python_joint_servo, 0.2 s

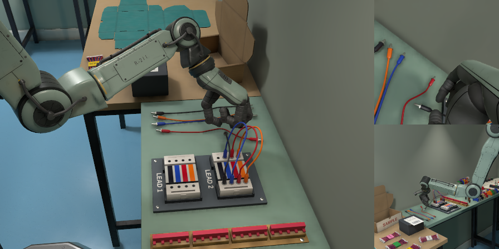R joints -31 13 92 -35 -87 40, 584 167 41, -8 -23 -97, 95 -31 0, 7, tips 22 38 129, 24 75 130, 8 52 90, -13 49 80. Torso joints 676. Base. Camera 416 -525 633, 8 77 -64, 100 -9 1
arm.servo_j([-0.541, 0.219, 1.598, -0.618, -1.521, 0.705])
arm.gripper.move(0.007)
arm.move_thumb(0.022, 0.038, 0.129)
arm.move_index(0.024, 0.075, 0.130)
arm.move_middle(0.008, 0.052, 0.090)
arm.move_ring(-0.013, 0.049, 0.080)
torso.move(0.676)
base.move(0.000, 0.000, 0.000)

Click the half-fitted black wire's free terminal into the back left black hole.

arm.servo_j([-0.543, 0.220, 1.592, -0.621, -1.520, 0.714])
arm.move_index(0.024, 0.075, 0.131)
arm.move_middle(0.007, 0.052, 0.090)
